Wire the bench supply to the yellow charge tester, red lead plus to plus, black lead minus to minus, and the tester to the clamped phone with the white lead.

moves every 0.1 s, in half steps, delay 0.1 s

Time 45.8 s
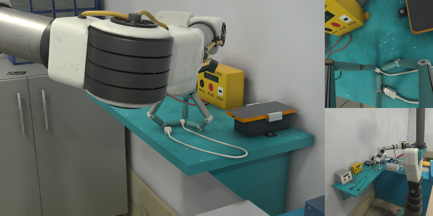C518 R514595506511588546480547414017t500485668i513507666m487506667e489527387

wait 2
Ri501501501m500502501
hold
Rt500505500i496498501m504498501
R497502500500498500500i496498500m504498500
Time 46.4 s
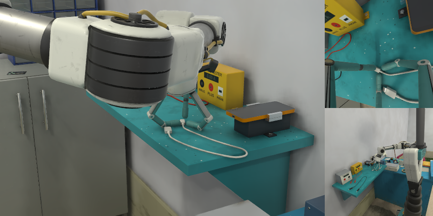C518 R514595507511588546480547414015t500486668i512507668m488507668e489526387

R496504499t500505500i495498500m505498500
R497504497t500505500i495498500m505498500
R497502497t500505500i499500500m501500500
Rt500505500i501501500m499501500
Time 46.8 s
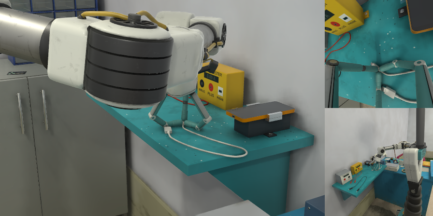C518 R514595506510588546480547414004t500492668i508504668m492504667e489527386

Rt500501499i498499499m502499499
Rt500504497i494497497m506497497
Rt500506495i491495495m509495495
Rt500507496i490495495m510495495
hold
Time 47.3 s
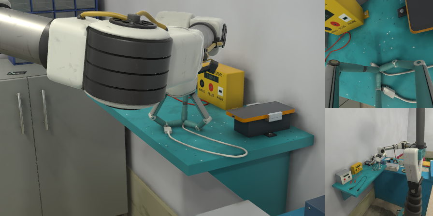C518 R514596506510588546480547414002t500495665i508503667m492503667e489527386

R497498503
R497496503
R497494503
R497488503
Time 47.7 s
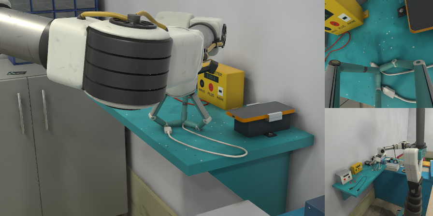C518 R514596506510588546480547414000t500497665i508502667m492502667e489527386

R499480501
R497472500
R497466500
R496468502
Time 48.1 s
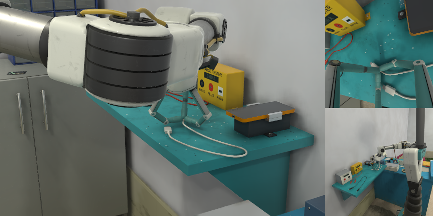C518 R514592506510588546480547414000t500497665i508502667m492502667e489525386

hold
hold
hold
hold
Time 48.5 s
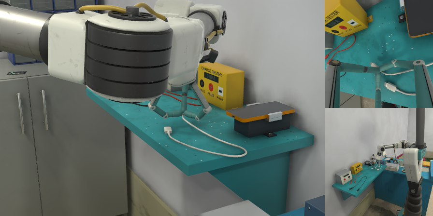C518 R514590506510588546480547414000t500497665i508502667m492502667e489524386

R501486496500506500500
R502476489500514500500
R506470479501526499500
R506474470501536499500
R509480464501542499500
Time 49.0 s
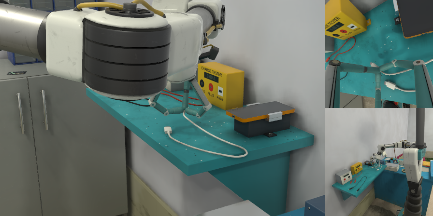C518 R515586503515588545472547416000t500497665i508502667m492502667e488522383

R511484461501544499500
R513488460500544497500
R514490458500544497500
R515492460500544497500
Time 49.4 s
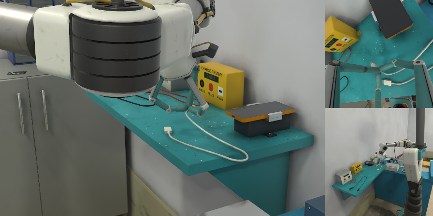C518 R518584497525587541455548425000t500497665i508502667m492502667e486521380

R517494458500544497500e488488481
R518494460500546497500e491490483
R518496460500546497500e494490489
R521498462500546497500
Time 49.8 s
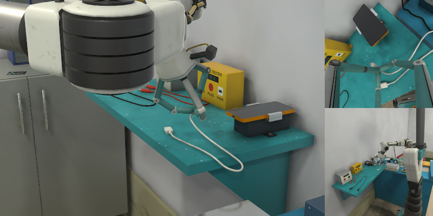C518 R522583489537587533436550441000t500497665i508502667m492502667e484519377

R523500464500544497500
R526500469500540497500
R526502478500532497500
R529504489499522499500
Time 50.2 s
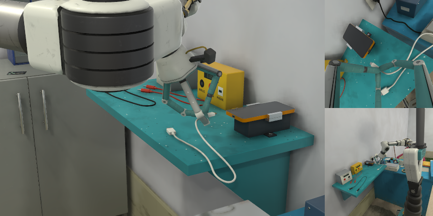C518 R527583483545586524425551457000t500497665i508502667m492502667e484518377

R528506499
R520504502500506500500
hold
hold
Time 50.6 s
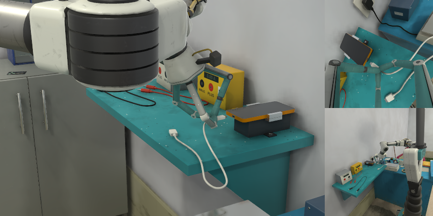C518 R532585481547586519422551464000t500497665i508502667m492502667e486519379

hold
hold
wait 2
R503496503499500501500
R509496505497498503500
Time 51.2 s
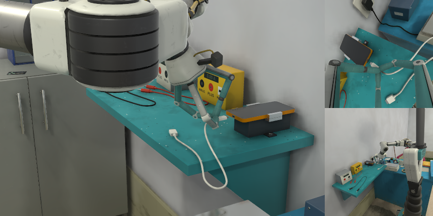C518 R532585481547586519421551465000t500497665i508502667m492502667e486519379

R513496507496498504500
R512498508496498504500
R510498507
R507496507
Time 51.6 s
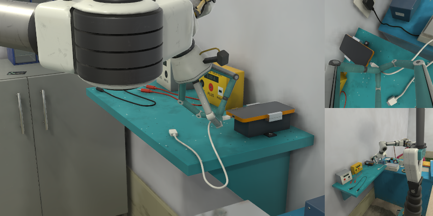C518 R534585482545588518421548463000t500497665i508502667m492502667e487519382

R506496505
R506496505
hold
hold
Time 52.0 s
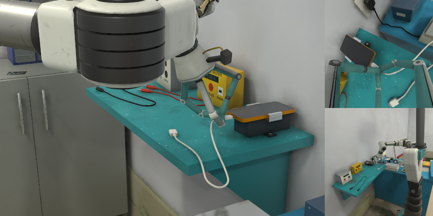C518 R536585482545588518420548463000t500497665i508502667m492503667e488519382

R500498503i490496494
hold
hold
hold
hold
R499498501
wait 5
R500498503
hold
hold
R507498507
R515498511
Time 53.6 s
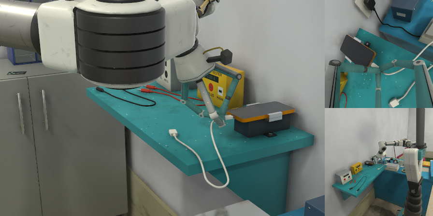C518 R536585482545588518421548463000t500498665i508503667m492503667e488519382

R520498513t500503498
R522498512m510495494
R517498511
hold
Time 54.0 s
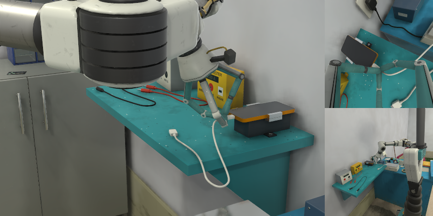C518 R537585483545588518420548463001t500499664i508505667m492506667e489519384

hold
hold
R503498503
R496498499
R491498497
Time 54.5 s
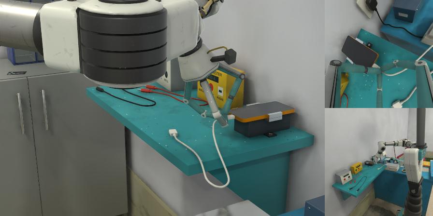C518 R538585483545588518421548463001t500499663i509505667m492506666e488519384

R490496496
R490496499
hold
hold
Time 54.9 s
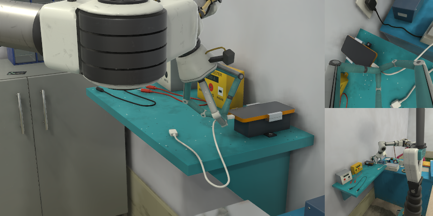C518 R537585483545588518421548463000t500498664i508502667m492503666e488519383

hold
hold
R499498501t500501500i492498496m508497496
Rt500494502i498501498m501501499
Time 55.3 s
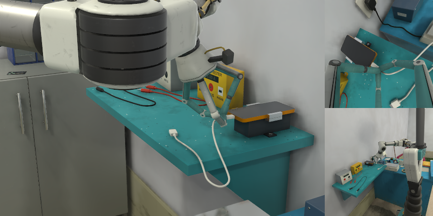C518 R536585483545588518421548463000t500498664i508502667m492503667e488519383

Rt500488503i504504500m496504500
Rt500489503i506505501m494505501
Ri506504501
R497496500i502502501
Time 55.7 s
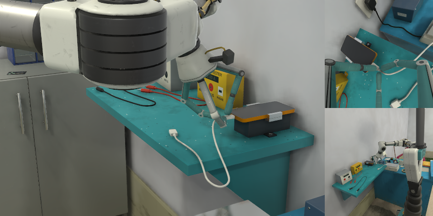C518 R537585483545588518421548463015t500486667i512507667m488507667e488519383

R494488500t500499500
R490478496
R480466495500494500500
R471456493501488499500
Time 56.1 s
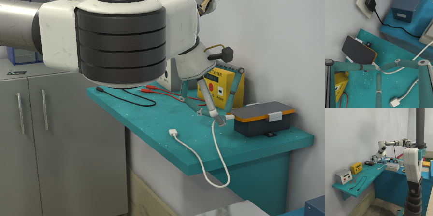C518 R536583482545588518421548463018t500485667i513508668m487508667e488519383

R466454493501476499500
R463460493501466499500
R463470496500458500500
R465478497500456500500
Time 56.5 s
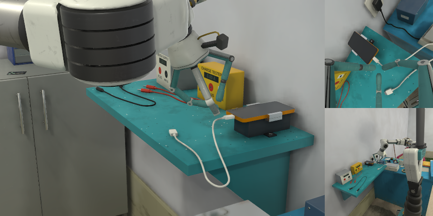C518 R530576481542587526429549450018t500484667i513508668m487508667e483517376

R465484500501454501500
R465490500501454501500
R466492501501454501500
R467494500501454501500
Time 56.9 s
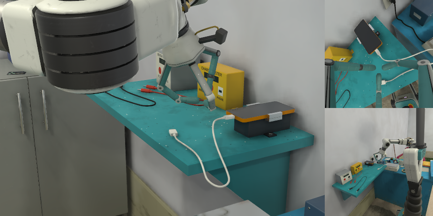C518 R524574482533587536444549433018t500484667i513508668m487508667e479517370

R468496503501454501500
R469500501501454501500
R468502503503454500500e479504481
R469502501503454500500
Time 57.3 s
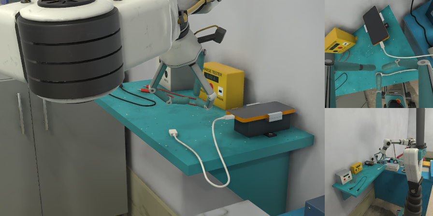C518 R518574482521587544463549421018t500484667i513508668m487508667e475518367

R469506501500454500500
R470508503500456500500
R472512504501458501500
R475514504501464501500
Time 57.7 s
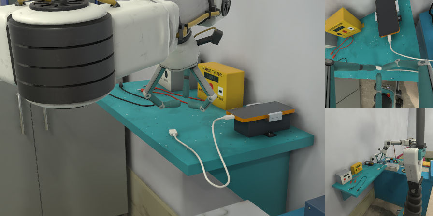C518 R513575483511587548482549415018t500484667i513508668m487508667e474519365

R480518504500472500500
R485522502500484500500
R490518502500492500500
hold
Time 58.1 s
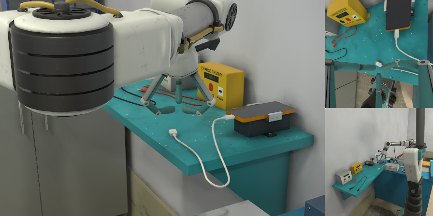C518 R510579483503587549495549413018t500484667i513508668m487508667e474521366

hold
R496500502
hold
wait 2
R495514512
